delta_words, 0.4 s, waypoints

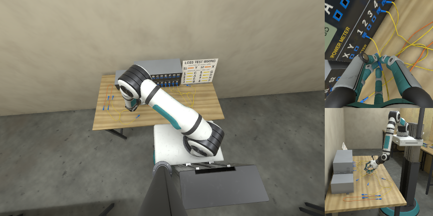R -150 870 519, 29 64 71, -26 77 -58, 30, tips 0 -13 147, 9 2 146, 17 23 142, -17 23 142, -9 1 146. Base. Camera 950, 0 91 41, 100 0 0

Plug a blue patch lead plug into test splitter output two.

R right 43 down 3 away 60 tipaway 4 ccw 19 tipright 6 close 4t500505498i489498494m500500499r500500499l511498494 B500500500
